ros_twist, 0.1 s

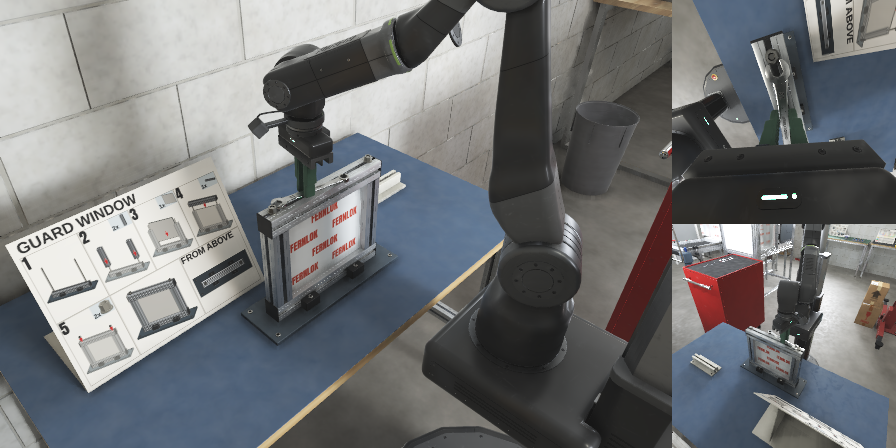R 477 107 1051, 0 1 -100, 98 -20 0, 13. Base. Camera -149 688 1608, 55 -58 -60, -72 -69 1

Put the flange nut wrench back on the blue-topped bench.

twist: {linear: {x: -0.036, y: 0.025, z: 0.115}, angular: {x: -0.02, y: -0.02, z: 0.05}}
gripper: {position: 0.000}
cmd_vel: {linear: {x: 0.000, y: 0.000}, angular: {z: 0.00}}
